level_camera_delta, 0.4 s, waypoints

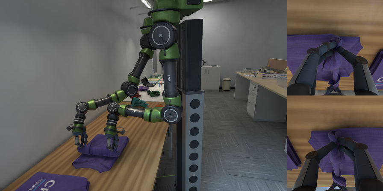R -425 550 883, 0 100 0, 19 0 98, 2, tips 0 -5 144, 12 13 147, -12 14 147. L -216 549 832, 0 100 0, -33 0 -94, 2, tips 0 12 145, 12 -5 147, -12 -10 145. Base. Camera 1411, -2 27 96, 100 6 0

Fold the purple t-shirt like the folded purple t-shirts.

R498526486500500500498t500520489i500482493m500482492 L498526485500500500498t500479489i500519490m500514493 B500500500
